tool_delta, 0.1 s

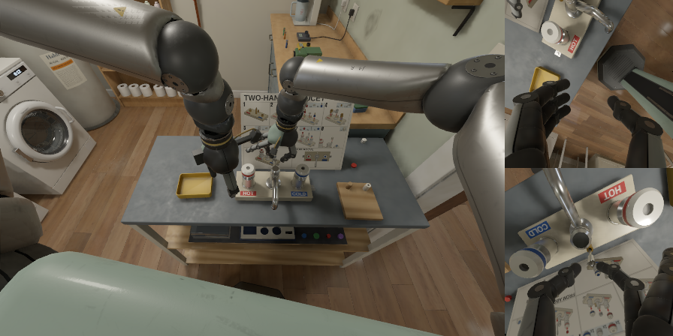R 89 536 449, -6 100 2, -93 -7 35, 22, tips 0 -21 145, 23 103 129, 0 19 147, -23 102 129. L -65 417 272, 1 100 1, 42 0 -91, 58, tips 0 38 145, 23 -37 147, 0 -37 147, -23 -36 146. Base. Head 11 53. Camera 677, 0 80 60, 100 0 0

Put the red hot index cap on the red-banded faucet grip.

R500463481501500500507t500495500i500500500m500505500r500501500 L500500500500500500500t500501500i500500500m500500500r500499500 B500500500
